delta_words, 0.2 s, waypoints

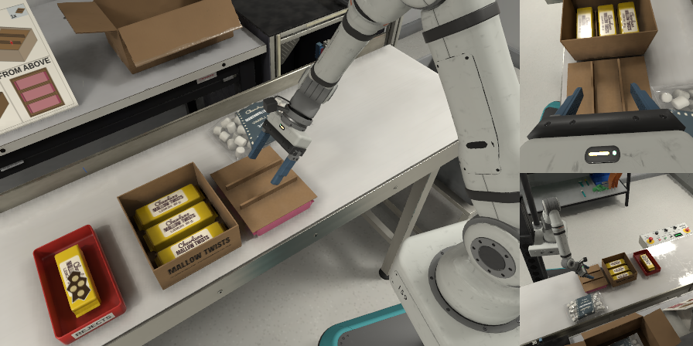R -22 688 618, -54 77 -35, -53 1 85, 88. Base. Camera 784, -4 75 66, 100 5 0

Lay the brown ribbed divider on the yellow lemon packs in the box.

R left 9 down 25 near 4 tipaway 0 B500500500
